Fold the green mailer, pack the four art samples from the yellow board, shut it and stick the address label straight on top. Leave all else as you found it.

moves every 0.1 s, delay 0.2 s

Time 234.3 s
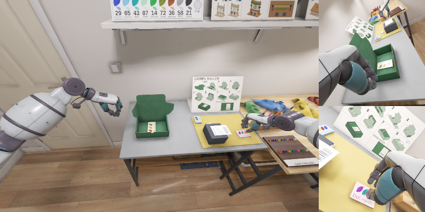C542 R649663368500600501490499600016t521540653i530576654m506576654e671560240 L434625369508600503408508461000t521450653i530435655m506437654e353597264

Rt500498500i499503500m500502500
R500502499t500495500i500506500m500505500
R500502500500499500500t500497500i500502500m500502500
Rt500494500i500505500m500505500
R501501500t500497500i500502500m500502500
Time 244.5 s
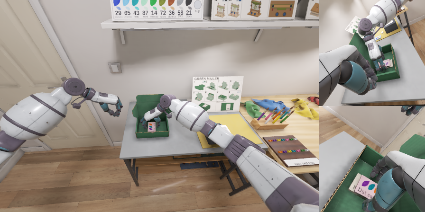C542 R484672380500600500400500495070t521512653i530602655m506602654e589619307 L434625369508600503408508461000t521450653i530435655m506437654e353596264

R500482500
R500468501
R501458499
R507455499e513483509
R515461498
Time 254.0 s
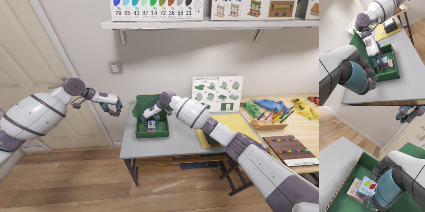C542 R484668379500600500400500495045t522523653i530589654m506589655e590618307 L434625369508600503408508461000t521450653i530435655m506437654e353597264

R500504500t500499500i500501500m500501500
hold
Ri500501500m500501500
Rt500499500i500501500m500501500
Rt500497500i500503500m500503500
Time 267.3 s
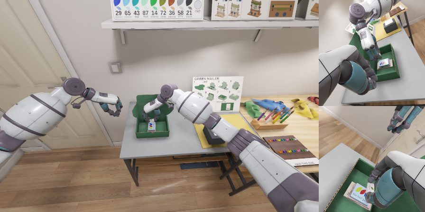C542 R485654380501600500400500494024t521533653i530579655m506576654e592613311 L435625369508600503408508461000t521450653i530435655m506437654e353596264

R501524500t502510498i499490497m501500500
R500511500t501503499i500497499m501500500
Rt500499500i500501500m500501500
R501501500
Rt500499500i500501500m499501500
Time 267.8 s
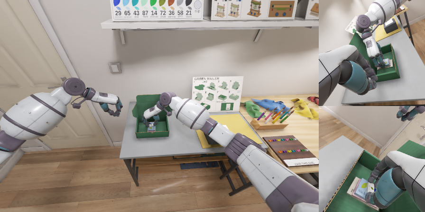C542 R484667380500600500400500495025t520532653i530580655m506576654e590618308 L434625369508600503408508461000t521450653i530435655m506437654e353596264

Ri500501500m500502500
Rt500497500i500503500m500504500
Rt500494500i500508500m500509500
Rt501493501i500509500m500511501
Ri500506500m500509501
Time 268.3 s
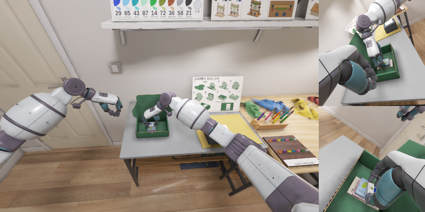C542 R484667380500600500400500495033t520529653i530584655m506581654e590618308 L434625369508600503408508461000t521450653i530435655m506437654e353597264

Rt501499500
Rm500502500
R500498500
R500491499
R501481498
R503468496
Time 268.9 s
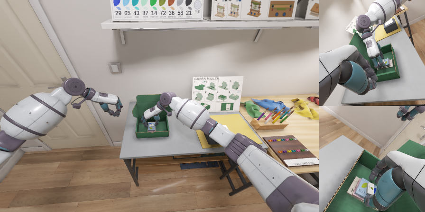C542 R484667380500600500400500495044t521526653i530590655m506590654e590618308 L434625369508600503408508461000t521450653i530435655m506437654e353597264

R506457493500499500500
R511450491501497501500
R518450491502494502500i500499500
R526453492503490504500
R533454494504487506500t500501500m500499500 L502501500
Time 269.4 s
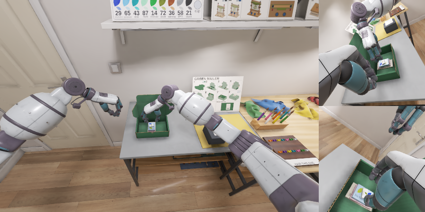C542 R488647377499600501400499493044t521526653i530590655m506590654e597612310 L434625369508600503408509461000t521450653i530435655m506437654e353597264

R537456495505484507500t500503500i500498500 L508507500500503499500
R538458496505483508500t500501500i500499500 L514514500500506498500
R536461498505483508500t500503500i500498500m500499500 L518518501501508498500
R532464500505483507500t500499500i500501500 L518518502501508497500
R526469503505483507500i500501500 L518517501501507497500
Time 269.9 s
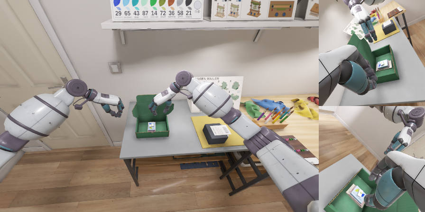C542 R504625375486599509406490468041t521528653i530588655m506589654e611605307 L438628369510599503407510466000t521450653i530435655m506437654e356600266

R519476506505483507500t500499500i500501500 L518518500500507497500
R512483509506483507500e498491508 L518518501500508498500
R506488513506483507500e493492511 L519518501501508498500
R502492516506483508500 L518517501501507497500
R498494517506483508500 L518518501501507497500
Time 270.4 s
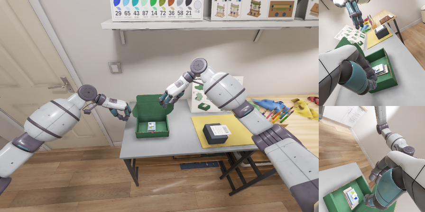C542 R514612377470594513421483440041t521527653i530589655m506588654e612600309 L448637370515599502403515479000t521450653i530435655m506437654e363606270

R497495517506483507500 L517518501501508497500
R497496517506483507500 L517517500500508498500
R498496517507483507500 L514516500500506498500
R498496517507484507500 L511514501
R498495517507484506500e485482517 L505513500500502499500
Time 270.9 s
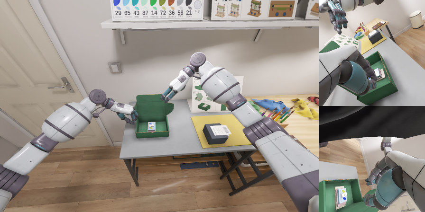C542 R513609386453587511446481418041t521527653i530589655m506588654e603598316 L457646370520598501402520492000t521450653i530435655m506437654e370612273

R497496516507484506500e489475518 L501511500500501500500
R497495517507484507500e490471518 L500510500
R497497518506484507500e487472518 L500511500
R498497518507483507500e485472519 L500512500
R498496518507483506500e483472518 L499511500
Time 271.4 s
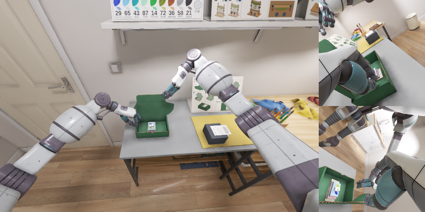C542 R510606394439579505475486404041t521527653i530589655m506588654e595587326 L459652370521598501402521495000t521450653i530435655m506437654e372614274

R497495518507484506500e480471517 L500510500
R497495517507485506500e479472516 L500509500
R498497511505491504500e486481510 L500506499
hold
Li500503499
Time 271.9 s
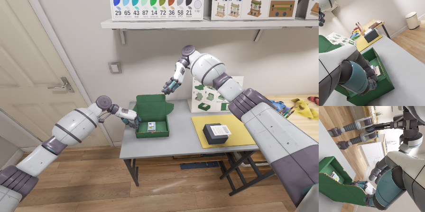C542 R509604402429570494504496400041t521527653i530589655m506588654e586573333 L459657370521598501402521495000t521450653i530435655m506437654e373615273

R501500499500500499500
hold
R500499501500500500500 L499502500500500500500
hold
hold
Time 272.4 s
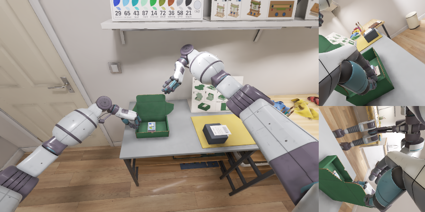C542 R509604402430571494505496400041t521527653i530589655m506588654e586573334 L459657370521598501402521495000t521450653i530436654m506437653e373616273

L500504500
L500505500
L499507500
L499507500
L499508500
R499501501
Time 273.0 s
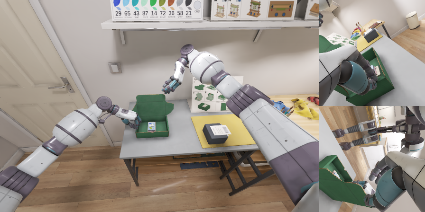C542 R509604403429570494505496400041t521527653i530589655m506588654e586573334 L459658371521598502402521495000t521450653i530436654m506438653e373616273

hold
hold
hold
R491508501t500501500i500498500m500498500
R483517500t500502500m500499500 L499508500
R477523499t501509499i500494499m500497499
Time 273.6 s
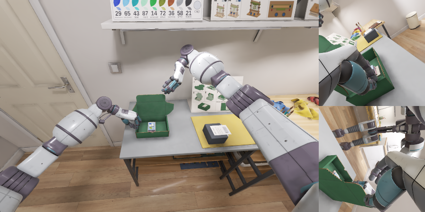C542 R508605403429570494505496400041t521527653i530588655m506588654e585574334 L459658371521598502402521495000t521450653i530436654m506438652e373616273

R477521500t500502500i500497500m500498500
R477521500t500503500i500496500m500496500
R479521500500499500500i499500500m500500501
R487514501t500508499i500495499m500498500
Rt500501500i500499500m500498500
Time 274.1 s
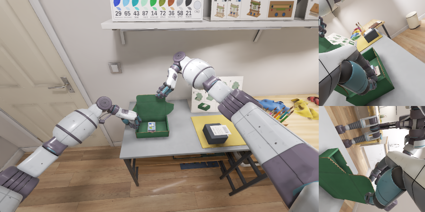C542 R497616402429570493506496400031t522532653i530583654m506584654e577579334 L459658371521598502402521495000t521450653i530436654m506438652e373616273

Rt500503500i500498500
Rt500508498i500494499m500496499
Rt500500501i500498500m500498500
Rt500501501i500497501m500496501 L498509500
Rt499499502i500498501m500496501 Li500502500
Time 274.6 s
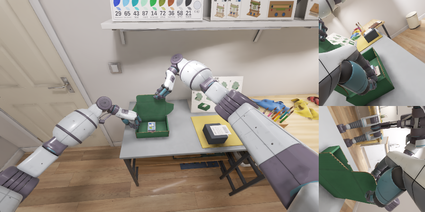C542 R495617402429570493506496400019t522540652i530577654m506581654e576580334 L459658371521598502402521495000t521450653i530436654m506438652e373616273

Rt500503500i500496500m500495500
Rt500505500i500494500m500494500
Rt500506500i500495500m500494500 L499509500
Ri500495500m500495500
Rt500505500i500494500m500494500
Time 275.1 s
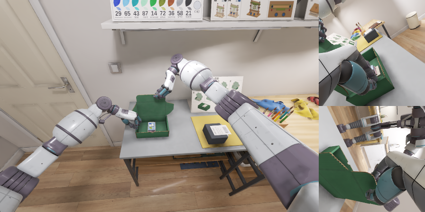C542 R495617402429570493506496400011t522542653i530573655m506573655e576580335 L459658371521598502402521495000t520450653i531437655m506438652e373616273

Rt500505500i500494500m500494500 Li500501499
Rt500505500i500494500m500494500
Rt500505500i500498500
Rt501508497i500494497m500497498
R499501501t502517493i499489495m500495496
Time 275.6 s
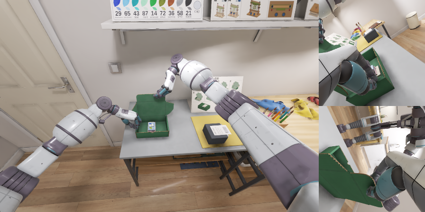C542 R495617402429570493506496400000t522546654i530567656m506567656e576580335 L459658371521598502402521495000t521450653i531436654m506438652e373616273

R499501500501500500500t502524490i499484493m501492495
R500501497508500500500t502523491e520502495
R500501494515500500500
R501502492519500501500
R501503492520500502500
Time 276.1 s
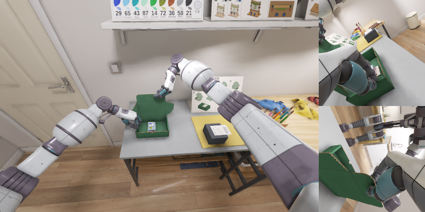C542 R495617400430571500506507400000t522548653i529566655m506566654e583580332 L459658371521598502402521495000t521450653i531436654m506438652e373616273

R500504493521500502500
R500505493521500501500
R500507493520500501500i500484493m500496498
R500508494520500502500e530508483
R500510494520499502500
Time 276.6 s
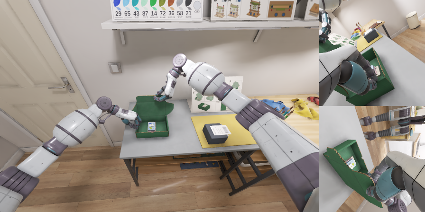C542 R496618398428565525505541409000t522547653i529567655m506563653e600586325 L459658371521598502402521495000t521450653i531436654m506438652e373616273

R500511494520499501500
R500512495520500501500
R500513496521500501500
R499514497521500501500
R499514497520500501500i499485494m500498499
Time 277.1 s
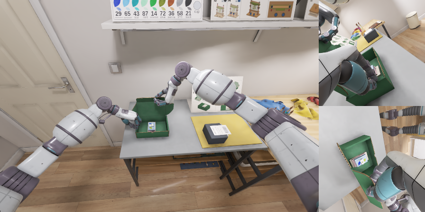C542 R496619395426550546504571429000t522547653i530566654m506563653e613590315 L459658371521598502402521495000t521450653i531436654m506438652e373616273

R500514498520500501500
R499514498520500501500
R499515498521500501500
R499514499521500501500
R499515500520500501500
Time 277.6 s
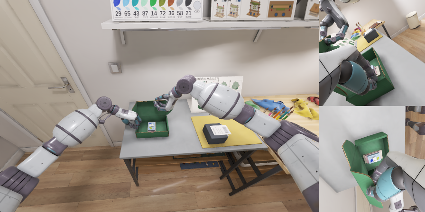C542 R496623394426529560502591459000t522547653i529566654m506564653e622596305 L459658371521598502402521495000t521450653i531436654m506438652e373616273

R499514501520500501500t502525490
R499515501521500501500
R499514502521500501500e508511483
R499515502521501501500e509504488
R499514503520501501500e507501491
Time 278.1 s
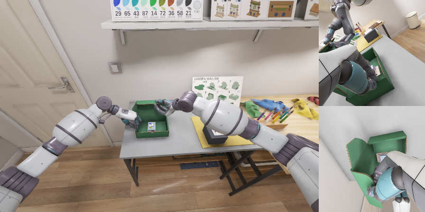C542 R496628393425505566500600493000t522547653i529566654m506564653e627603295 L459658371521598502402521495000t521450653i531436654m506438652e373616273

R499515504520500501500e504506491
R499514505521500501500e498518486 L498510500
R498515505521500501500e491532479
R498513506521500501500e485542473
R498513507521500501500t501524490i500484493m500498499e480548469
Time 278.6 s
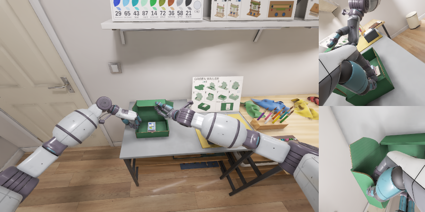C542 R496632395425479563498596529000t522547653i529566655m506564653e628608289 L459658371521598502402521495000t521450653i531436654m506438652e373616273

R498513508521501502500e476548468
R498513509521501502500
R498510508518500502500 L499509500
R500506502505501500500 Li499502500
R501498495491502499500
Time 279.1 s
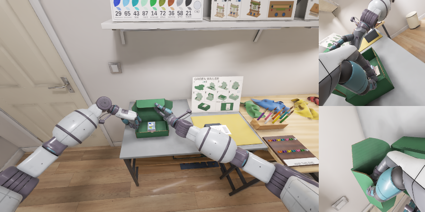C542 R495635397425458552496580559000t522548653i530566655m506564653e617629276 L459658371521598502402521495000t521450653i531436654m506439652e373616273

R502493493483502499500
R502493493480501499500t500518493i499487495m500498499 L499510500i500501499
R502493495480500498500t500506498i500496499m500499500
R502493498480500498500t500499500i500501500m500501500 L499510500
R501493500480500498500
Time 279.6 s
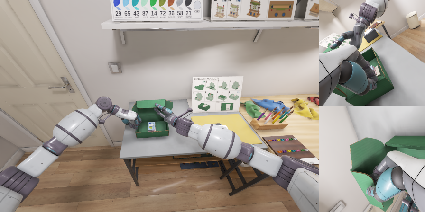C542 R495633394426472561497592538000t522548653i530567655m506565653e627612286 L459658371521598502402521495000t520451653i530436654m506438652e373616273

R501493501479500498500t500501500i500499500
R501493501479500498500i500500499
R501492502479500498500t500500499i500501500m500502500e504462524
R501492503479499498500t501497499i500506499m500506500
R500492503480499498500t500500499i500504500m500503500
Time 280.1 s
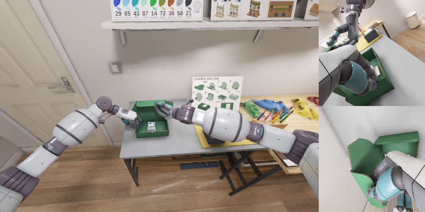C542 R496629393426496567499600505002t522545654i530568654m506566653e632591299 L459658371521598502402521495000t521450653i530436654m506438652e373616273

R500491504480499498500t500497499i500505500m500505500
R499491504479500498500t500497500m500504501
R501490504480500498500t500493500i500506500m500507501
R503490502482499498500t500497501i500503500m500504501
R511489494486499499500t500495500i500505500m500506500
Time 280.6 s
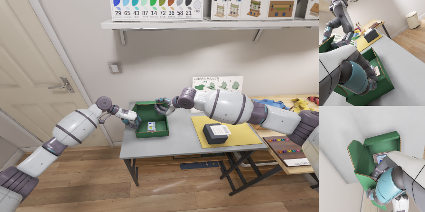C542 R496625393426520564501596471014t522540653i530574654m506574654e630578308 L459657371521598502402521495000t521450653i530436654m506438652e373616273

R518488488489500499500t500498500m500503500
R524488484492500499500t500495500i499505500m500506500
R525488485492500500500t500498500i499502500m500502500 L499509500
R523492490490501500500t500495500i500504500m500505500
R520496497487502499500t500494500i500506500m500506500
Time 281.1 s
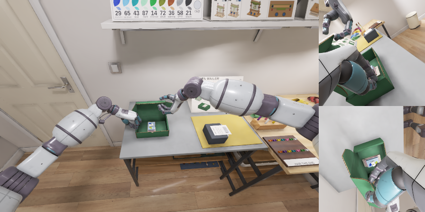C542 R505619386426532559502589454026t522534653i530581654m506581654e636571304 L459657371521598502402521495000t521450653i530436654m506438652e373616273

R516500505484503499500t500495500
R514503510482504499500t500499500i500502500m500501500
R513504513481504499500t500499500i500502500m500502500e489494512
R514505515481505499500m500501500e488494513
R513505515480505499500
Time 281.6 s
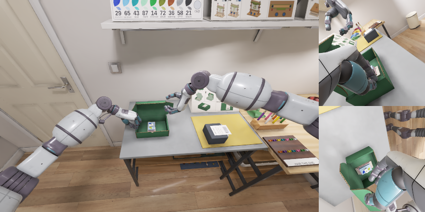C542 R514619387430548553500574432036t521530653i530586654m506586654e636568305 L459657371521598502402521495000t521450653i530436654m506438652e373616273

R513507514480505499500t500499500m500501500 L499510500
R513504514481504499500
R513505514481505498500
R513506514481505498500
R513506515481505499500t500499500i500501500e481498516
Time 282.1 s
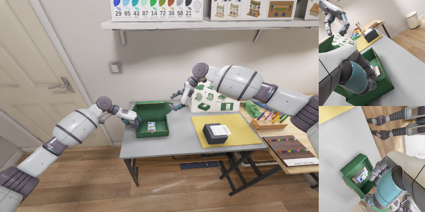C542 R522622393435565539495547412039t521529653i530587654m506588654e629568312 L459658371521598502402521495000t521450653i530436654m506439652e373616273

R513506515481505499500
R514505515482505498500
R513506515482505498500
R513506515481505499500m500501500
R513507515481505499500
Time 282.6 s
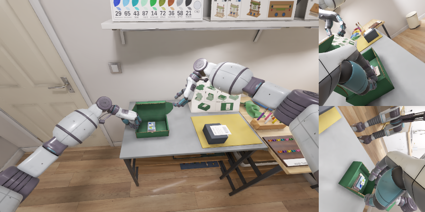C542 R529625398439577520487516402040t521528653i530588654m506588654e618568320 L459658371521598502402521495000t521450653i530436654m506439652e373616273

R512507514483505499500 Li500501500
R508505509489503499500
R503503504
L498509500
Lt501498499
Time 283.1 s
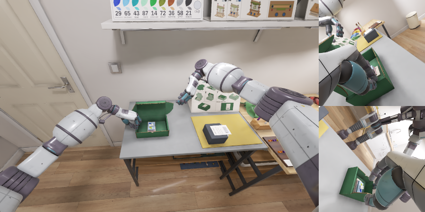C542 R534627402441580505482492402040t521528653i530588654m505589654e608570326 L459658371521598502402521495000t521451653i530436654m506439652e373616273

hold
L499509500
hold
R499502502
hold
R499502502
hold
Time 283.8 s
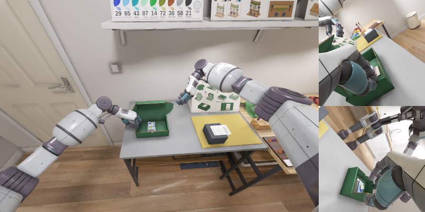C542 R534627403441580505482493402040t521528653i530588654m505589654e608570326 L459658371521598502402521495000t521451652i530436655m506438652e373616273

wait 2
R492511502e495500503
R485521503501500499500
R480528504501499499500
R480526505
R480526504501499500500
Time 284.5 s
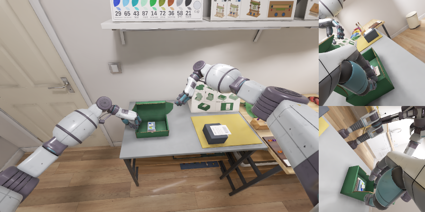C542 R530633403441581506482494402040t521528653i530588654m505589654e604571328 L459658371521598502402521495000t521451652i530436654m506439652e373616273

R482524503t500501500i500499500m500498500
R489516497t500504500i500496500m500495500
R496507492
Ri500496500m500495500
R501500498t500503500i500496500m500495500
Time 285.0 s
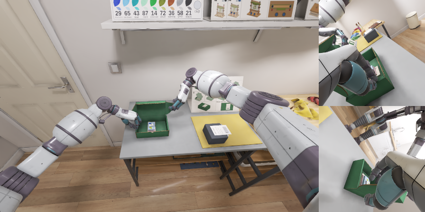C542 R522643402441581506483495402036t521530653i530586654m505586654e599576328 L459657371521598502402521495000t521451652i530436654m506438652e373616273

R500501501i500496500m500495500
R499502500500501500500t500503500i500496500m500495500e504497499
R498502496500508499500t500503500i500495500m500495500
R498502492500515499500t500503500m500495500
R498502489500519500500t500503500i500495500m500495500 Lt501497500i499502499
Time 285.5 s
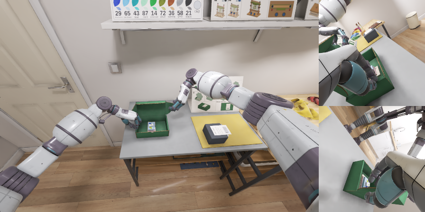C542 R522643401442581507481495402025t521534653i530580654m506579655e603576327 L459658371521598502402521495000t521451652i530436655m506438652e373616273

R497502489500520500500t500503500i500495500m500495500
R495501490500520500500t500504500i500495500m500495500e534501478
R494501490500520500500t500498500i500495500m500495500
R494500491500520500500t500498500i500495500m500495500
R494500492500520501500i500495500m500499500 Li500502500
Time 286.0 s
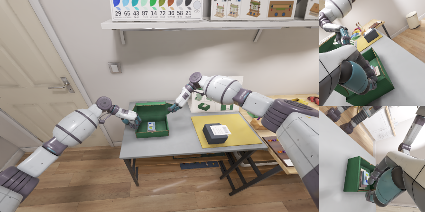C542 R521643397449582526450497413015t521537653i530573655m506571655e620577316 L459658371521598502402521495000t520451653i530436654m506439652e373616273

R493500493501520502500i500495500 Lt501498499
R493502493501520502500t501504500i500498500m500499500e522498482
R492502492502519502500t502514497i500494497m501494498e521495484 Li500501499
R491501493503519502500t503526493i500489494m501491496
R491502494503520502500t504532489i499485492m501488494
